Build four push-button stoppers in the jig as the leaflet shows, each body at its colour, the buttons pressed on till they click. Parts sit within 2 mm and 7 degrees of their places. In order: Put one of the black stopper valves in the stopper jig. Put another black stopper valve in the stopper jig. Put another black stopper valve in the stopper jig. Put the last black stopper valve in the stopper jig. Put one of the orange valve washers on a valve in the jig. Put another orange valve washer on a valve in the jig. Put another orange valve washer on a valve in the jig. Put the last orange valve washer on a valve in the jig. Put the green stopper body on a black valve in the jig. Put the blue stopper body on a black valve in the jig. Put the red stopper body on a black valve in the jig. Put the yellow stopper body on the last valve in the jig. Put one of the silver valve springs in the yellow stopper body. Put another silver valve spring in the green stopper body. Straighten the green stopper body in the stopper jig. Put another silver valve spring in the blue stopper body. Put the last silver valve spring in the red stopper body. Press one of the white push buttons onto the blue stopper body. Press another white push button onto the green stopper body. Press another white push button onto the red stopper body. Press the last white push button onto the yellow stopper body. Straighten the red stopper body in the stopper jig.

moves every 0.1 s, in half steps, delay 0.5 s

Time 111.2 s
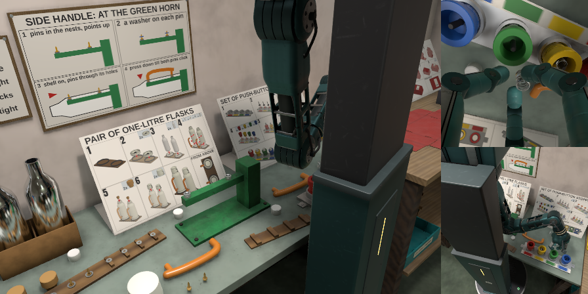C526 R598632500499600500410500455018t500484652i515509652m484509652e544601445

hold
R500508500
R500518500
R500522500
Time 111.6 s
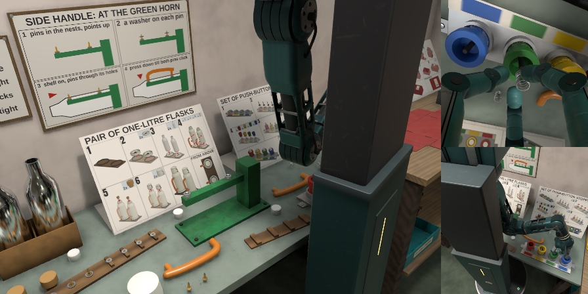C526 R604632499499600500409499458018t500484652i515509652m484509652e547600447

R500520500
R500522500
R500524500
R500516500
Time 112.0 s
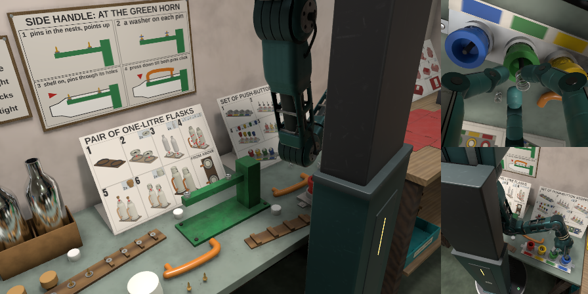C526 R604634499500600500409500458018t500484652i515509652m484509652e547600446

hold
hold
hold
hold
